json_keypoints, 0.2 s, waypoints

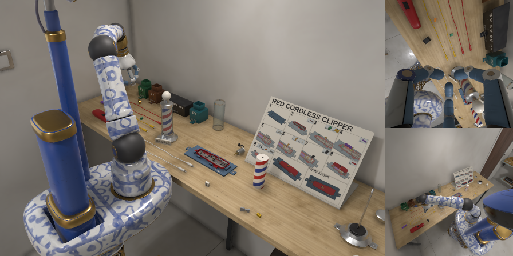R 333 438 244, 19 -4 -98, 72 -67 16, 22, tips 0 -19 132, 17 10 133, -16 10 133. Base. Camera -381 -848 872, 56 65 -52, 77 -64 1
{"arm": {"points": [311.2, 442.6, 361.4, 318.2, 452.7, 240.2, 348.7, 424.1, 247.0], "thumb": [0.0, -19.2, 132.4], "index": [16.6, 9.8, 132.6], "middle": [-16.3, 9.9, 132.9]}, "base": [0.0, 0.0, 0.000]}

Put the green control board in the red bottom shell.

{"arm": {"points": [345.4, 469.7, 301.7, 345.5, 480.8, 180.3, 377.5, 452.9, 185.3], "thumb": [0.0, -19.5, 132.1], "index": [16.8, 10.0, 132.8], "middle": [-16.5, 10.1, 133.0]}, "base": [0.2, -0.1, 0.000]}
